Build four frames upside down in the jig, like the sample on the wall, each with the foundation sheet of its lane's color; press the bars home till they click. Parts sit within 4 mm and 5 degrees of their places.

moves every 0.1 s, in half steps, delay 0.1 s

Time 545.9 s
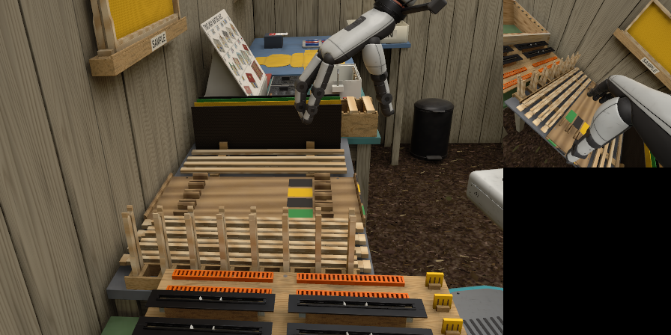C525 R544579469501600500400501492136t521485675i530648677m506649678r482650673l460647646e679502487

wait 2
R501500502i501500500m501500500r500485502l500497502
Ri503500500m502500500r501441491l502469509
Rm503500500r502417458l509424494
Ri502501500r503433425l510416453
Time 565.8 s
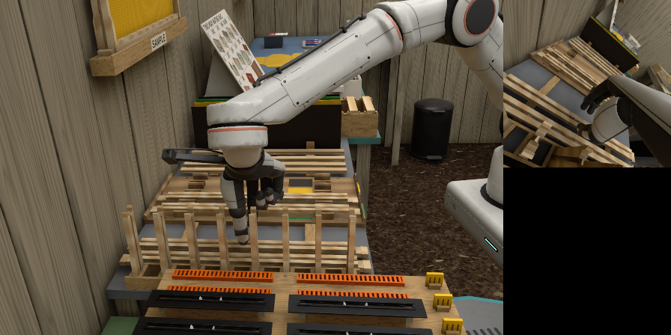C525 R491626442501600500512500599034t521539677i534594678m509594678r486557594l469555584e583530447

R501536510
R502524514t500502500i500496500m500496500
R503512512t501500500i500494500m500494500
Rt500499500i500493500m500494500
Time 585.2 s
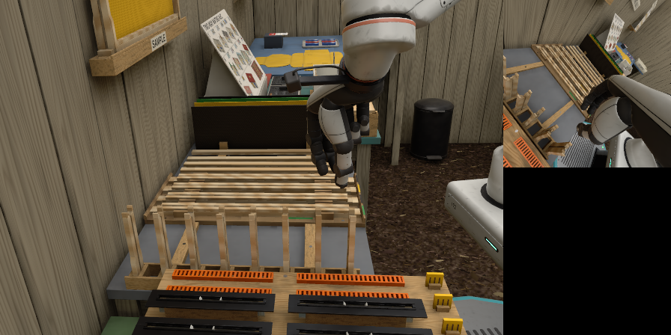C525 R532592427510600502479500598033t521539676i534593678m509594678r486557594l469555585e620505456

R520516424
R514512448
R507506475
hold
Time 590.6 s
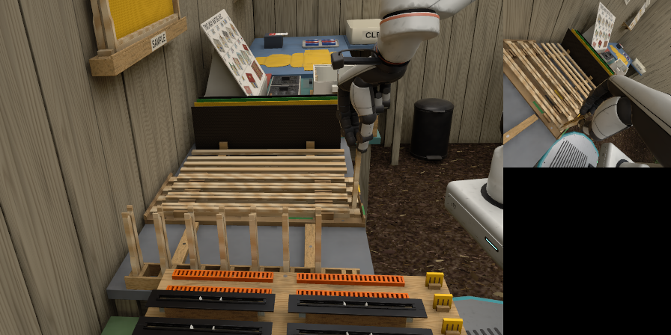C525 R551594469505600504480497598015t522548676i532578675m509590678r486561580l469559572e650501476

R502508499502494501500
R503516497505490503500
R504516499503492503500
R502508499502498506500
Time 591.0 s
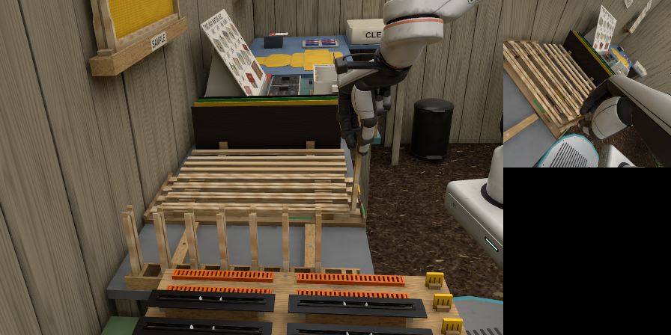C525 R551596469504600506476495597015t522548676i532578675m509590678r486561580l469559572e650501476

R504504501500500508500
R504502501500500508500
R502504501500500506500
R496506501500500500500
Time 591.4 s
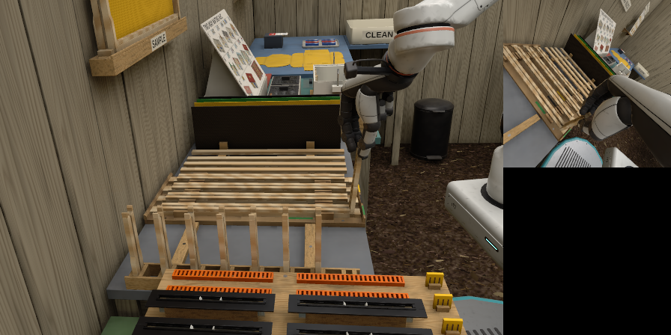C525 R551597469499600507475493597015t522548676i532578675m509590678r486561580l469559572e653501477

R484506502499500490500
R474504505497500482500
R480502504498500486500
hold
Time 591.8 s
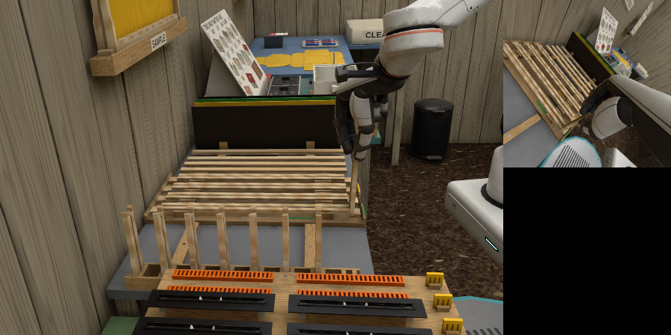C525 R549598469505600506475496597015t522548676i532578675m509590678r486561580l469559572e648501475

R502498501500500500500
R502498501
hold
R500502500
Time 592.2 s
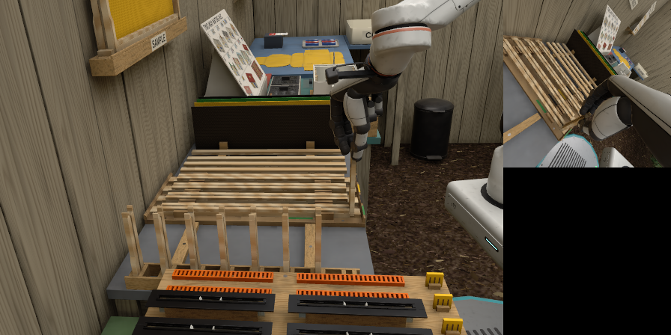C525 R548598469507600506475496597015t522548676i532578675m509590678r486561580l469559572e646501474

R502504499t498509497m500491496
Rt499503499m500497499
R501500502t500499500i500501500m500501500
Ri500502500m500501500
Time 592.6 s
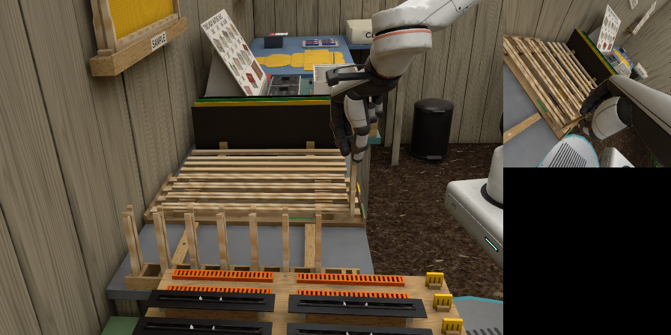C525 R548599469507600506475496597016t522547676i532578675m509591678r486561580l469559572e646501474

Rt500499500i500503500m500502500
Rt500498500i500503500m500502500
Rt500494500i500507501m500504500r500499502l500499502
Ri501509502r500498506
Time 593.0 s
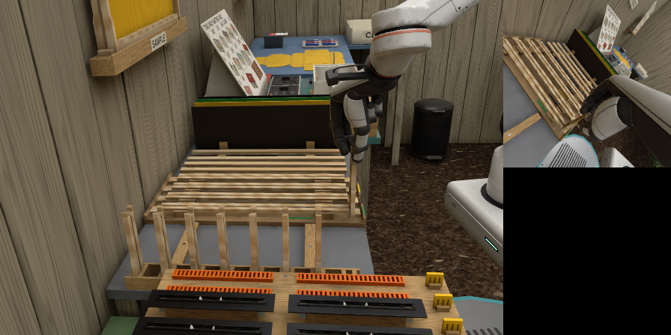C525 R548599469507600506475496597021t522545676i532581675m509593678r486561580l469559572e646501474

Ri501508502m500500499r500498505l501497507
Ri501505501m500497499r500498509l501499504
Ri500503501l501498507
R502494501r500499506l501499506
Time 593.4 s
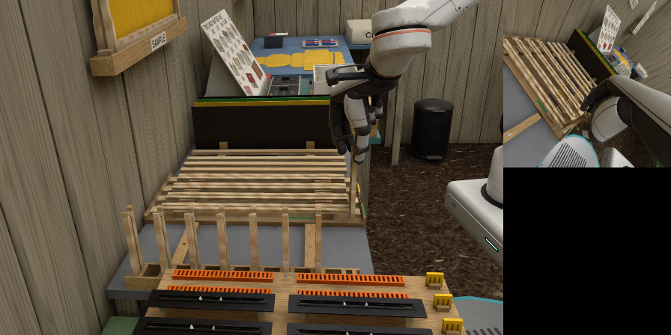C525 R548599469507600506475496597031t522540676i533591677m509595678r486558587l469557578e646501474

R502488501l501498504
R500478500i500501500r500500502l500500502
R498470499t500499500i500502500m500501500l500500501
R489472482
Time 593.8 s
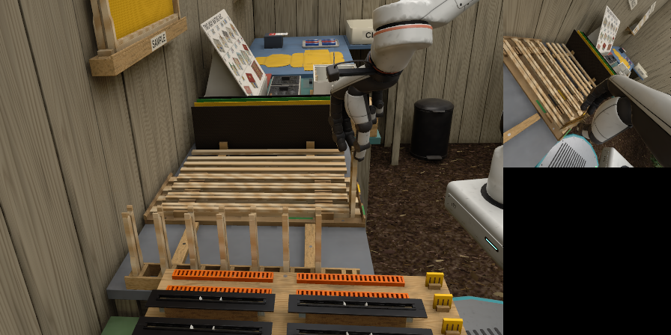C525 R548597469507600506475496597031t522540676i533593678m509593677r486557593l470555584e647501474

R478482460499502498500
R466492439t500499500
R456496425498502499500
R452498418498502499500
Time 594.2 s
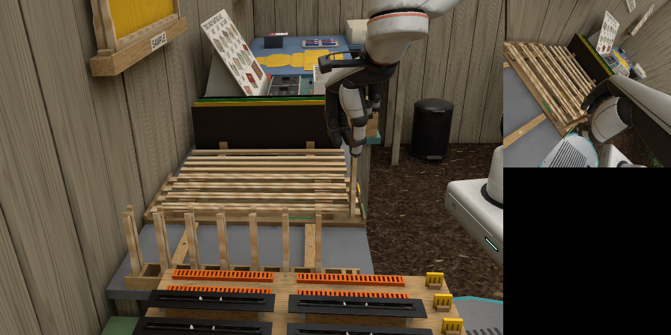C525 R543592461508600506476496597034t522539676i533594678m509594677r486557594l469555584e641501471

R451500416496504499500
R453500416
R453498416496502499500
R455500417496502499500
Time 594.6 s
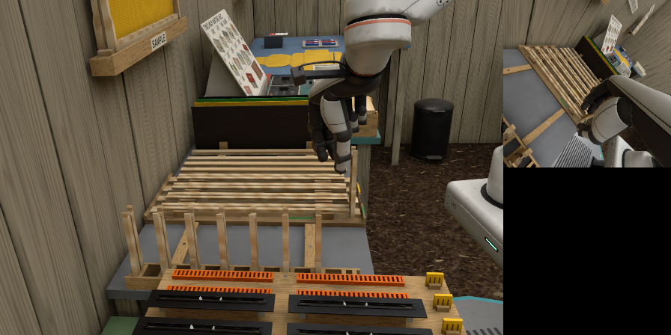C525 R533592443509599504478498598034t521539676i533594678m509594677r486557594l470555584e625503462

R457504416496502499500
R466512416
R474518418
R486518435
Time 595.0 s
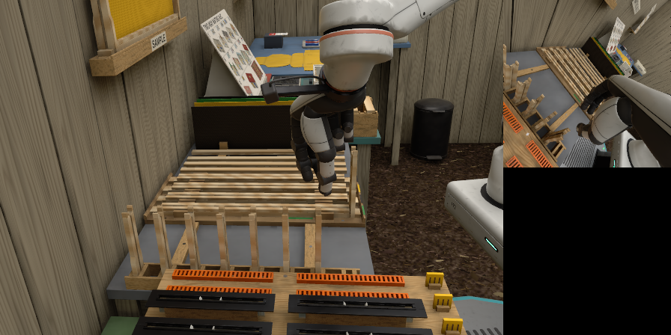C525 R524593424510599503480499598034t521539676i533594678m509594677r486557594l470555584e612510450

R494512456
R499504482
R501500496
hold
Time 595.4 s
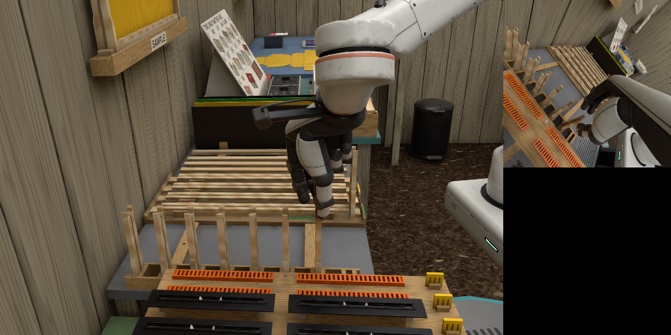C525 R522597414510599503479499598034t521539676i533594678m509594677r486557594l470555584e607514444

hold
hold
hold
R503496503
hold
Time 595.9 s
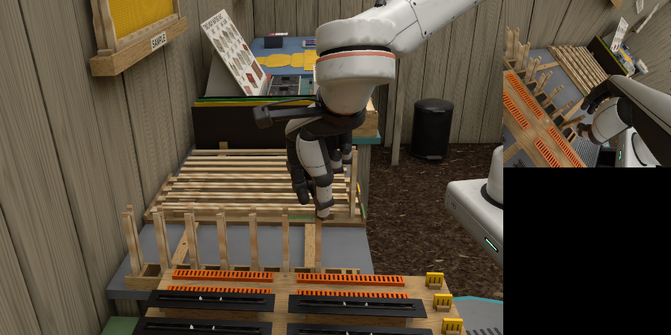C525 R521597414510599502479500598034t521539676i533594678m509594677r486557594l470555584e607514444

hold
hold
R501512502
R501526502499502498500
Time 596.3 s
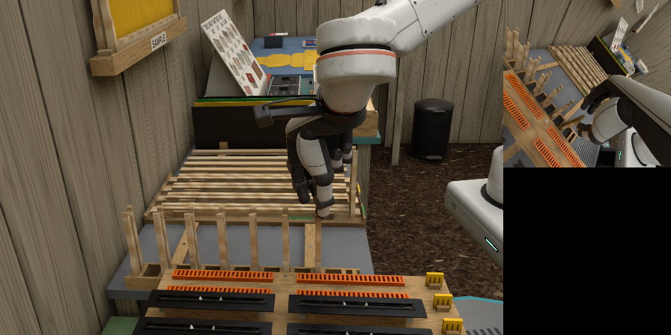C525 R522597414510600502479500598034t521539676i533594678m509594677r486557594l470555584e608514444

R501528502
R501518502t500502500i500497500m500498500
R501510504t500508500i500492500m500492500
R503506503t500501500i500499500m499500500
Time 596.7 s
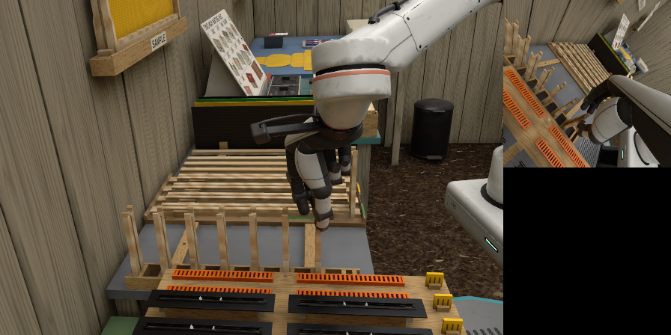C525 R521602414511599502480500598031t522540676i533592678m509593678r486557594l470555584e606515443

R502504501t500506499i500497499m499498499r500500498l501501499
Rt501512497i499495498m500495498r500500496l501501496
R501498502t501516496i499492498m500492498r500500496
Rm500492498r500500496l501501496
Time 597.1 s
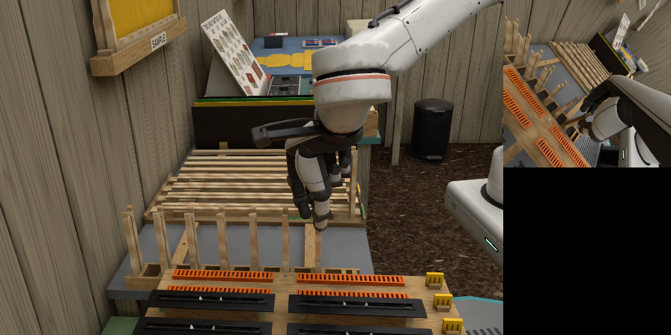C525 R521603414511599502480500598020t522547676i533586677m509591677r486557591l470556582e606515443

Rt500510497m499491497r500500496l501501497
Rt500510497i500498500m499490496r500501496l501501497
Rr500501496l500501497
Rm500489497r500501496l500500497
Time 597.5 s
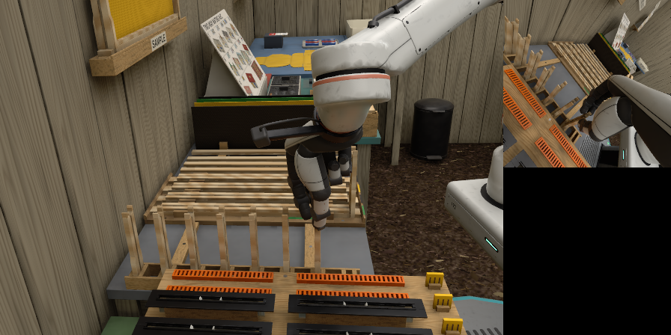C525 R521603414511599502480500598016t522549675i532581676m508591678r486558586l470557577e606515443

R502494501t500511497r499501496l500501497
R502472501
R502448506i500499500m500489496r499501497l500501498
R506438529
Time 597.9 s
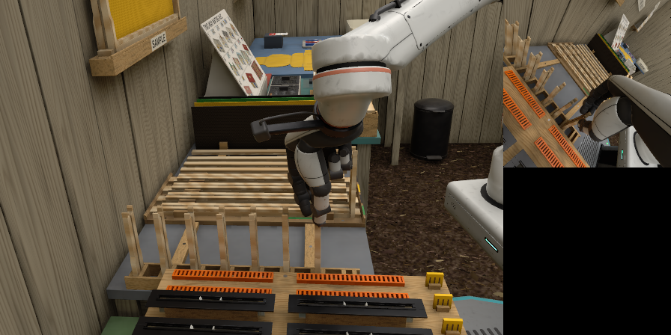C525 R521599414511599502480500598016t522548676i532581676m509590678r486559581l470559574e606515443

R510446555t499512497r500502498
R513466582
R515488598
R518498605
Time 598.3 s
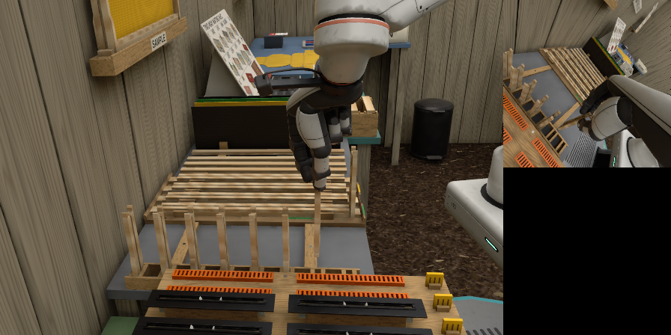C525 R523590427511599501480501598016t523548676i532580676m509590678r486560580l469559573e612510450

R520498605502502499500
R518498605
R517498603
R521498604
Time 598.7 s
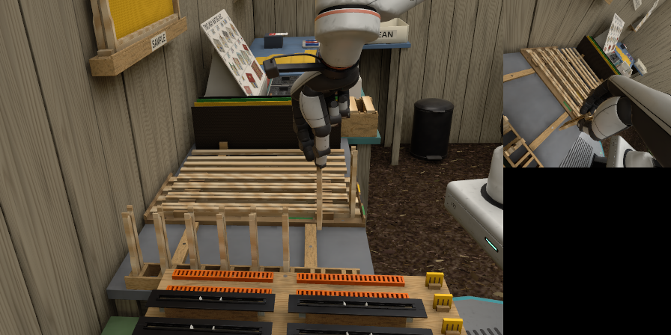C525 R527591449511599501481501598016t523549676i532580676m509590678r486560579l469559573e621504461

R527498601502500499500
R537498600500500500500i500499500m499488496r499501500l500501499
R548498595498500501500
R560498585499500502500
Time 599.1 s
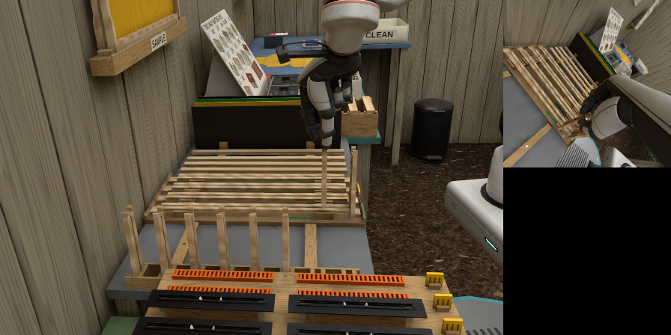C525 R534591470511599499480503598015t523549676i532579676m509590678r485561579l469560572e632501469

R568500576499500504500
R572502548502500506500
R569506524504502507500
R550514507504502505500
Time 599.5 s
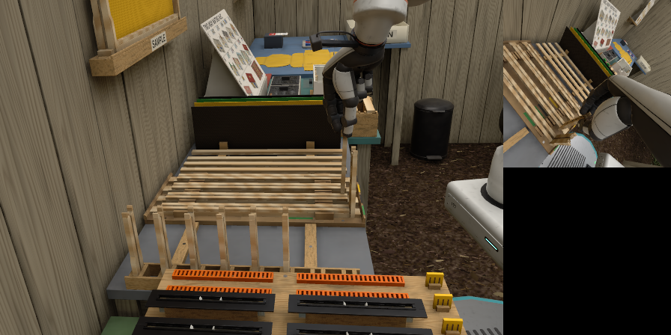C525 R548591483507600498480504598015t523549676i532579676m508590679r485561580l469560572e651501475

R526518503
R509514502
hold
Rt498511497m500488495
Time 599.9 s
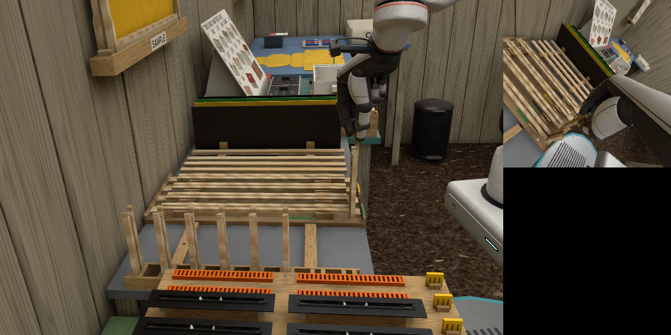C525 R553594484505600499481502598015t523549676i532579676m508590679r485561580l469560572e658502476

hold
hold
hold
R499500498
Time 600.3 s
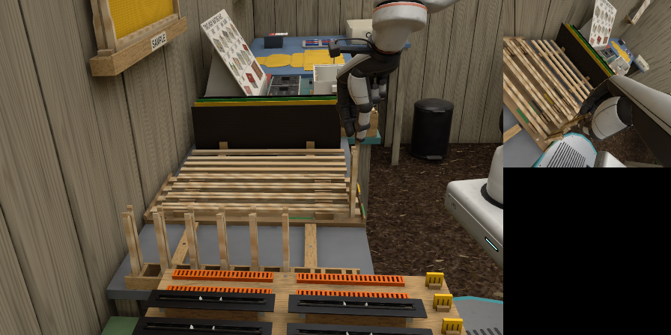C525 R553594484506600499481502598015t523548676i532579676m509590678r485561580l469560572e658502476

R498500499
hold
hold
hold
